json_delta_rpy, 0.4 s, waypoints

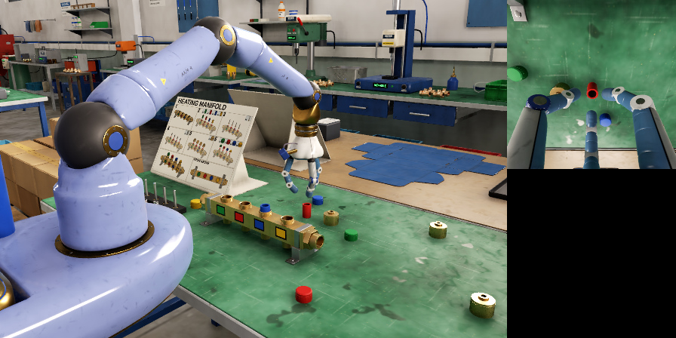R 655 38 87, -1 0 -100, 50 86 -1, 37, tips 0 -27 146, 23 13 146, -23 13 147. Base. Camera -260 -666 506, 68 67 -30, 69 -72 -3

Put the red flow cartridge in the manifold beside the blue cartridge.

{"arm": {"position": {"x": 10.2, "y": 3.1, "z": -16.7}, "rotation": {"roll": 0.1, "pitch": -0.7, "yaw": 0.0}, "thumb": {"thumb_x": 0.0, "thumb_y": -0.1, "thumb_z": 0.0}, "index": {"index_x": 0.1, "index_y": 0.0, "index_z": 0.0}, "middle": {"middle_x": 0.2, "middle_y": -0.6, "middle_z": -0.1}}, "base": {"forward": 0.1, "left": 0.2, "turn_left": 0.0}}
